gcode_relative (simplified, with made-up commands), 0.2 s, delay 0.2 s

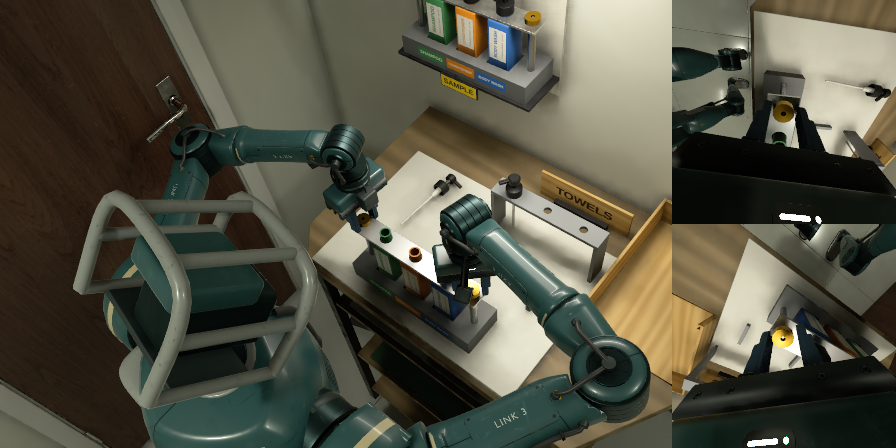R 419 -97 178, 0 0 -100, -70 72 0, 34. L 424 156 179, 0 0 -100, 99 -12 0, 34. Base. Camera -20 -464 1203, 32 51 -80, 66 -72 -20

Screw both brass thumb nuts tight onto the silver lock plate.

T1 G91 G1 X0.0 Y0.0 Z0.0 A0.1 B-0.1 C-12.0 S19.8
T2 G91 G1 X0.0 Y0.0 Z0.0 A0.0 B0.0 C-10.8 S19.8
